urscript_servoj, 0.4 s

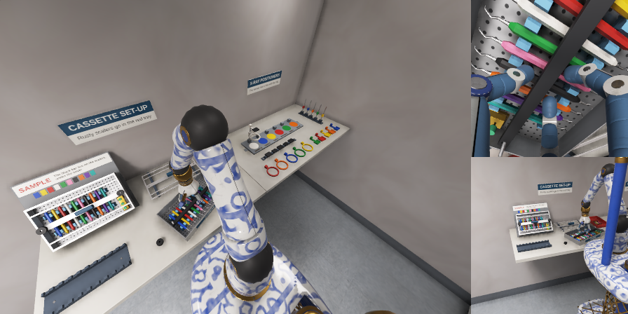R joints 9 29 12 120 -12 34 -6, 442 4 38, -4 -1 -100, 95 30 -4, 37, tips 0 -27 147, 23 13 147, -23 13 147. Torso joints 556. Base. Camera 3 99 733, 55 -45 -71, -64 -77 0
servoj([0.1628, 0.5006, 0.2149, 2.1012, -0.2083, 0.5965, -0.0979])
rq_move(188)
set_thumb([0.000, -0.027, 0.147])
set_index([0.023, 0.013, 0.147])
set_middle([-0.023, 0.013, 0.147])
set_torso([0.556])
set_base([0.000, 0.000, 0.0000])

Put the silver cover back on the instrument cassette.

servoj([0.1826, 0.4536, 0.2344, 2.0822, -0.1776, 0.6679, -0.1194])
rq_move(186)
set_thumb([0.000, -0.028, 0.147])
set_index([0.022, 0.013, 0.147])
set_middle([-0.024, 0.014, 0.147])
set_base([0.000, 0.000, 0.0002])
